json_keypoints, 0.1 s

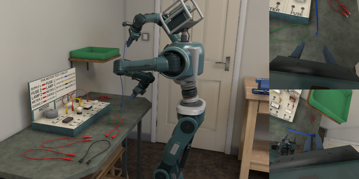R 424 -90 475, 50 -30 -81, 42 -73 53, 11. L 379 -40 101, 63 -8 -78, -11 -99 1, 64. Base. Camera -245 1780 701, 30 -91 -27, -95 -32 1
{"right": {"points": [363.6, -54.0, 572.3, 417.4, -78.8, 466.8, 430.4, -101.7, 483.4]}, "left": {"points": [304.0, -31.0, 194.4, 374.2, -82.0, 101.5, 383.8, 1.5, 100.9]}, "base": [0.0, 0.0, 0.000]}

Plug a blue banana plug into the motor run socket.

{"right": {"points": [363.6, -54.1, 572.4, 419.6, -82.9, 469.8, 428.2, -97.8, 480.6]}, "left": {"points": [317.0, -42.4, 155.9, 397.9, -83.8, 70.1, 401.1, -14.0, 67.9]}, "base": [0.1, 0.1, 0.000]}
